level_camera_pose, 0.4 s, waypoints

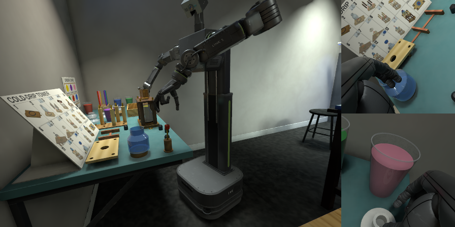R -306 237 1622, -34 94 0, -2 -1 100, 14, tips 12 21 105, 13 60 107, 5 36 68, -8 34 56, -18 33 50. L -21 127 612, 0 100 0, 100 0 3, 65, tips 13 0 105, 20 -78 105, 5 -78 105, -8 -34 55, -18 -33 50. Base. Camera 1032, -2 24 97, 100 7 0
R424559655466594500498499600014t500500500i500500500m500500500r500500500l500500500 L495532403500600500600500503065t500500500i500500500m500500500r500500500l500500500 B500500500

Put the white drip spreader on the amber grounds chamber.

R424559655466594500498499600081t501468498i506529498m499550537 Ll501500499
